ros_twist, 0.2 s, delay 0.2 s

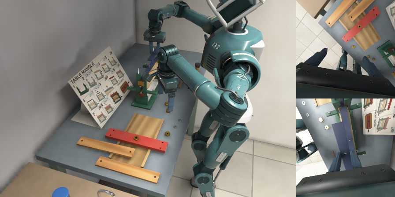R 404 -184 277, 0 0 -100, 96 -26 0, 28. L 337 291 305, 1 0 -100, 34 -94 0, 110. Base. Camera 350 1136 952, 5 -79 -61, -100 -7 0

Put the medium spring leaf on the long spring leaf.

right_twist: {linear: {x: 0.059, y: 0.021, z: -0.111}, angular: {x: -0.04, y: -0.01, z: 0.00}}
right_gripper: {position: 0.016}
left_twist: {linear: {x: 0.000, y: 0.000, z: 0.000}, angular: {x: 0.00, y: 0.00, z: 0.00}}
left_gripper: {position: 0.110}
cmd_vel: {linear: {x: 0.000, y: 0.000}, angular: {z: 0.00}}
